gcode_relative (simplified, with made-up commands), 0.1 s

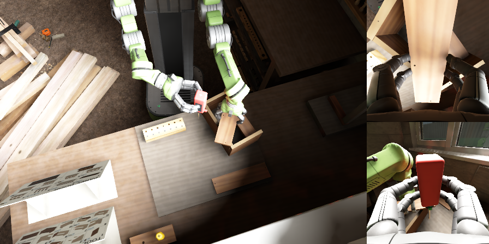R 599 126 1220, 48 86 -17, 87 -49 1, 35, tips 18 -23 145, 18 28 147, -18 28 146, -18 -22 144. L 568 275 997, 0 2 -100, 31 95 2, 68, tips 19 43 146, 18 -41 146, -18 -41 146, -18 43 146. Base. Camera 1091 74 2208, -38 -1 -92, 2 100 -2

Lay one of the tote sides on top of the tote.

T1 G91 G1 X0.0 Y0.0 Z0.0 A0.0 B0.0 C0.0 S20.3
T2 G91 G1 X1.5 Y-4.8 Z-0.9 A-0.5 B-0.1 C9.0 S52.7
